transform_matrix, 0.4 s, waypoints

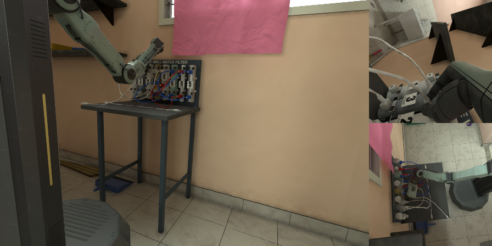R 812 8 971, 62 16 -77, 18 92 34, 0, tips 21 42 148, 22 69 150, 8 54 76, -14 52 67. Base. Camera -565 -647 887, 95 23 -20, 24 -97 5
matrix: -0.761 0.184 0.622 0.812 0.352 0.922 0.158 0.008 -0.545 0.339 -0.767 0.971; gripper: 0.000; thumb: 0.021 0.042 0.148; index: 0.022 0.069 0.150; middle: 0.008 0.054 0.076; ring: -0.014 0.052 0.067
base: 0.000 0.000 0.000

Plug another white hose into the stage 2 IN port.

matrix: -0.759 0.188 0.623 0.819 0.355 0.922 0.155 0.004 -0.546 0.339 -0.767 0.969; thumb: 0.023 0.060 0.143; index: 0.025 0.050 0.143; ring: -0.014 0.051 0.067
base: 0.000 0.000 -0.001
